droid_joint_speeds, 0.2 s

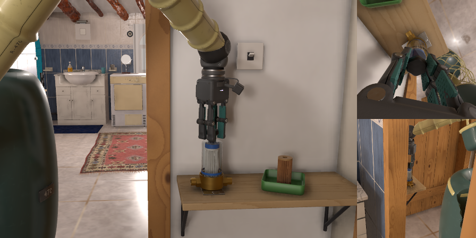R joints 142 -1 61 98 145 65 103, 563 241 984, 0 0 -100, -52 -85 0, 33. Torso joints 441. Camera 665 -703 1194, -20 96 -18, 98 20 0

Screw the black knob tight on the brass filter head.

[0.00, 0.00, 0.00, 0.00, 0.00, 0.00, 0.00, 0.49, 0.000]
